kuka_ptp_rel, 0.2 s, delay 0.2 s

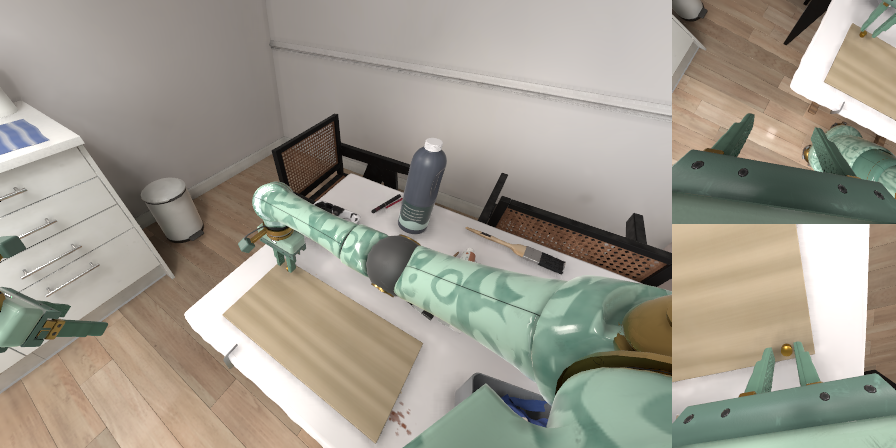R joints 59 4 -39 47 68 -110 -56, 595 -137 797, 0 1 -100, 90 44 0, 28. L joints 59 50 -51 102 98 -92 19, 539 234 938, 28 -31 -91, -76 -65 -1, 80. Torso joints 325. Base. Head -29 44. Camera 144 -39 1365, 63 -35 -69, -48 -88 0

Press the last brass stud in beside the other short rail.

R: PTP_REL {A1 0.37, A2 -0.78, A3 -0.52, A4 -3.41, A5 -1.29, A6 3.39, A7 -2.49}
L: PTP_REL {A1 0.02, A2 -0.05, A3 -0.02, A4 -0.07, A5 -0.01, A6 -0.02, A7 0.00}
